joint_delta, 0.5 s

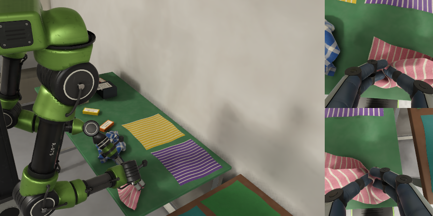R joints -5 -26 107 45 -59 67, 390 -131 95, 48 0 -88, 1 -100 0, 0, tips 0 -19 143, 12 -7 143, -12 -6 142. L joints -27 -23 105 34 -45 91, 387 48 95, 48 0 -88, 0 -100 0, 0, tips 0 17 142, 12 7 143, -12 5 143. Torso joints 842. Base. Camera -150 -887 1071, 54 66 -52, 80 -59 9

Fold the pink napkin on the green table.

R532585410489435520500t500522490i500487492m500488492 L531575414528444496500t500479490i500514492m500514492 B500500500
